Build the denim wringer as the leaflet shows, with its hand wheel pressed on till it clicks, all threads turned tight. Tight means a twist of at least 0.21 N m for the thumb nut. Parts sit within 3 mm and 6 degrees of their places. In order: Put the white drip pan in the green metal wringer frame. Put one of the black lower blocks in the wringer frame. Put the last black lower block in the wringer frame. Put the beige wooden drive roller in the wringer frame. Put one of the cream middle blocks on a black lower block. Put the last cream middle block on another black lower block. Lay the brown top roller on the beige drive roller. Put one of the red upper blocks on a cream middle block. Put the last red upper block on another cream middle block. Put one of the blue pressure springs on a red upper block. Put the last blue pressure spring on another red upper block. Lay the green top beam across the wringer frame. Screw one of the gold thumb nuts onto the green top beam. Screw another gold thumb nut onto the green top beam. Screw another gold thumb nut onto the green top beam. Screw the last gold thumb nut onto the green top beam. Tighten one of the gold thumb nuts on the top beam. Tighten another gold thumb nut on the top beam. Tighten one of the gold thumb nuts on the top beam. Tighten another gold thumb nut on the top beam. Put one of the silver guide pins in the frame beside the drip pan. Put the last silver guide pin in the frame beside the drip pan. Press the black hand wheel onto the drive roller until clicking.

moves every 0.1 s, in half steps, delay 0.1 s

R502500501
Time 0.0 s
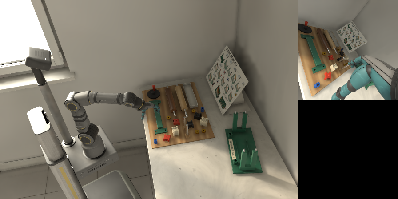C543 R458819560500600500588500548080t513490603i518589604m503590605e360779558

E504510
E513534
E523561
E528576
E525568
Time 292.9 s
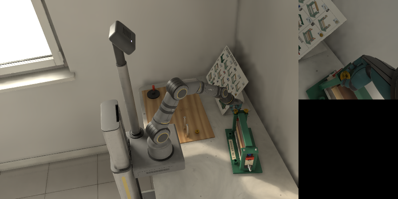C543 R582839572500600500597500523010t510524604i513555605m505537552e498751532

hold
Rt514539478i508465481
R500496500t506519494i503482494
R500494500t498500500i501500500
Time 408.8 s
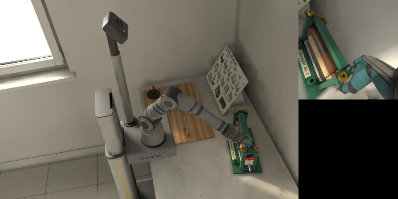C543 R579836502501600500595500530027t512512604i513567606m506536562e491754521

R502502500i500499500
R502506500t501505501i500495500
R502512500
R502516500t500505500i500494500
R502516500t500505500i500494500
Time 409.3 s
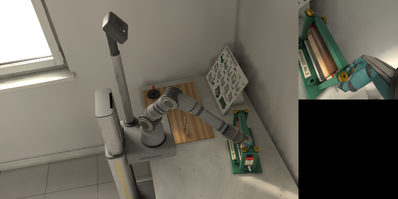C543 R579837502500600500595500530021t513515605i513563606m506536562e491755521

Rt500505500i500494500
R502506500t500505500i500494500
Rt500505500i500498500
Rt500508498i501491498
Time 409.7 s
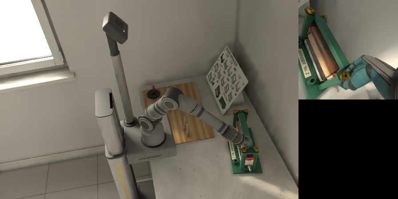C543 R579839502501600500595499530014t513520605i513558606m506536562e492755520

R500500500t502524491i504475490m500500498
Rt504538481i507463479m500500497
Rt505541478i508460475
Rt505540478m500500497
Rm500500497
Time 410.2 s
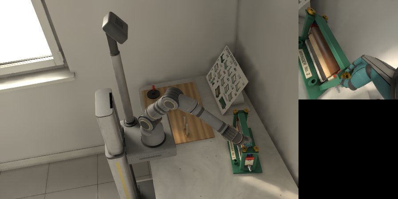C543 R579839503500600500595500530009t514524604i514554605m506536559e492755520

R502498494500502500500
R502498494500512500500m500500497
R502498494500522500500
R502498494500522500500
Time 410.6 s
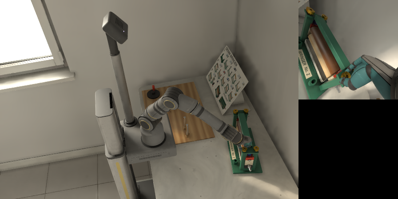C543 R579839503500600501596500528008t515525604i514554605m506536556e492755520

Rt503538478m500500498
R502498492
hold
R502498492498502500500m500501499
hold
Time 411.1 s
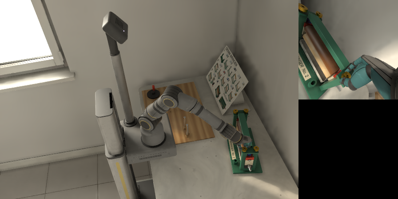C543 R579839503500600501598500520008t514525604i514554605m506536554e492754522

hold
hold
R502500498500500500500
hold
hold
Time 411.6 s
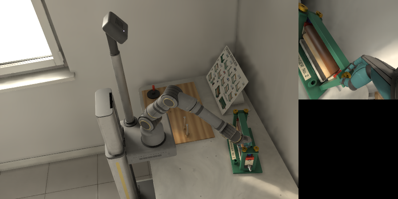C543 R579840503500600500598500520008t513525604i514553604m506537553e492754522

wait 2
R502498490500506500500t504528487i504473486
R504498486500510500500t501509498i501492498
R504498484498516500500t500499500i500501500
R502498486498518500500i500501500
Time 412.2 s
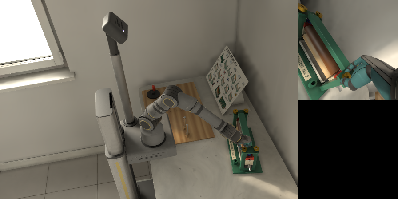C543 R579840504500600501598500519008t513524604i514553605m506537553e492754522

R500498490498522498500t499499499i499502499
R500498492500524498500t498499499
R500498494500528500500t498493500i499505500m500500502
R500498498500528500500t499492500i499508500m500500505
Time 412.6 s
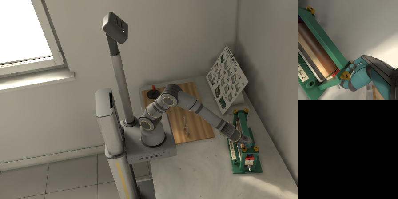C543 R579839503500600500599500510014t514521604i514557605m506537553e491753524

R500500500500520500500i499509501
R502498500500512500500t500498501i499504501m500500505
Ri500499501m500500505
hold
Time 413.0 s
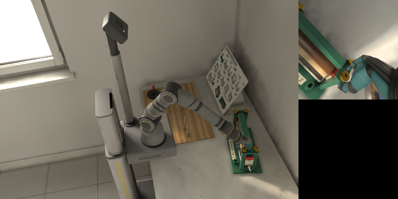C543 R579839502500600500600500496025t512514604i513566605m506537558e491752527

R500500500i500498500
hold
Rt501506500i500494500
R500502500500502500500
R500502500500504500500t500506500i500494500
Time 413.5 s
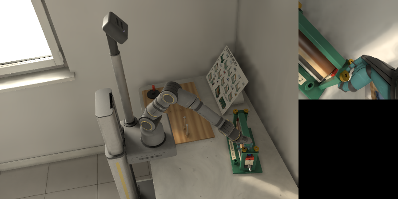C543 R579839502500600500600500495022t512515605i513562606m506537562e491752527

Rt500505500i500493500
R500500500500504500500t500505500i500493500
Rt500501499i500497499
Rt502517495i503482494m500499499
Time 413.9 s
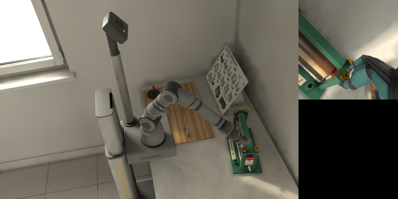C543 R579839502500600500600500493013t513521605i513557606m506537562e491752527

R500500500500502500500t503532486i506468484m500500497
R500498500t506541477i509459474
R500498500500502500500m500500497
R500498500500506500500t506540477m500500497
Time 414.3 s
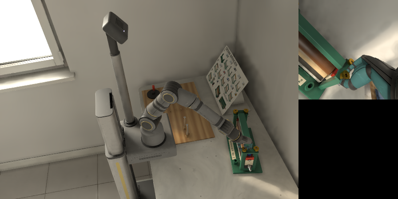C543 R579840502500600500600500492010t513523604i513555606m506537560e491752528

R500498500500512500500i509459474
R500498500500514500500m500500497
R500498500500512500500
hold
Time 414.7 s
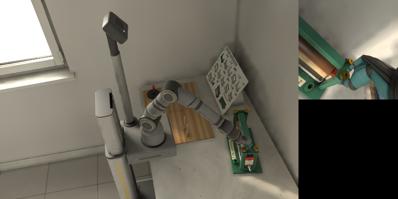C543 R579840502500600500599500488009t512524604i513555606m506537556e491752529

Ri509459473m500500498
hold
hold
hold
hold
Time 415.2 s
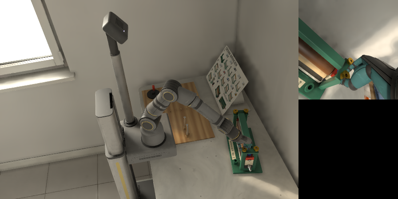C543 R579839502500600500599500485009t511524604i513555606m506537554e491752530

R500496498
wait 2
R500496498500510500500
R500496498500520500500
R500496498500530500500
R500496500500534500500
R500496498500534500500
